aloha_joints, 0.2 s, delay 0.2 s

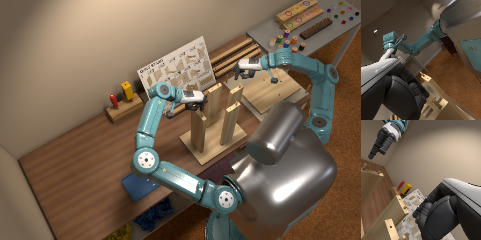R joints 81 57 -41 126 -97 71 -151, 444 -154 1244, 22 28 -93, 74 58 35, 0, tips 21 44 80, 18 48 125, 6 43 75. L joints 119 38 -99 89 -21 71 117, 407 67 1234, -18 -28 -94, 28 90 -32, 0, tips 21 -44 81, 18 -47 124, 6 -43 74. Torso joints 350. Base. Camera -164 540 2397, 43 -27 -86, -57 -82 -2
[2.070, 0.667, -1.731, 1.550, -0.365, 1.238, 2.042, 0.00, 0.021, -0.044, 0.081, 0.018, -0.047, 0.124, 0.006, -0.043, 0.074, 1.409, 1.000, -0.712, 2.194, -1.697, 1.245, -2.635, 0.00, 0.021, 0.044, 0.080, 0.018, 0.048, 0.125, 0.006, 0.043, 0.075, 0.350, 0.000, 0.000, 0.000]

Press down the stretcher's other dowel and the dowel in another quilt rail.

[2.047, 0.682, -1.739, 1.585, -0.377, 1.210, 2.030, 0.00, 0.022, -0.044, 0.080, 0.017, -0.047, 0.124, 0.006, -0.043, 0.074, 1.313, 1.115, -0.677, 2.262, -1.653, 1.180, -2.674, 0.00, 0.021, 0.044, 0.080, 0.018, 0.047, 0.124, 0.006, 0.044, 0.075, 0.350, 0.000, 0.000, 0.000]
